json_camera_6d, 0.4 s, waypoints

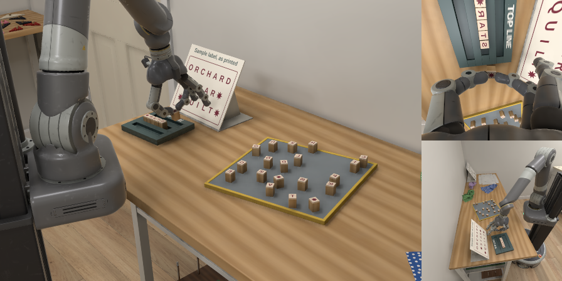R -105 -86 1718, 18 84 51, 76 -44 47, 12, tips 0 -19 158, 30 95 176, 0 16 160, -30 95 177. Base. Camera 748, -5 -90 -44
{"arm": {"position": [-0.105, -0.086, 1.718], "rotation": [-0.621, -0.304, 0.722, 0.763, -0.443, 0.470], "gripper": 0.012, "thumb": [0.000, -0.019, 0.158], "index": [0.030, 0.095, 0.176], "middle": [0.000, 0.016, 0.160], "ring": [-0.030, 0.095, 0.177]}, "base": [0.000, 0.000, 0.000]}

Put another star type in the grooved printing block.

{"arm": {"position": [-0.133, -0.084, 1.741], "rotation": [-0.702, -0.277, 0.656, 0.694, -0.476, 0.541], "gripper": 0.000, "thumb": [0.000, -0.015, 0.155], "index": [0.030, 0.094, 0.177], "middle": [0.000, 0.008, 0.156], "ring": [-0.030, 0.094, 0.177]}, "base": [0.000, 0.000, 0.000]}
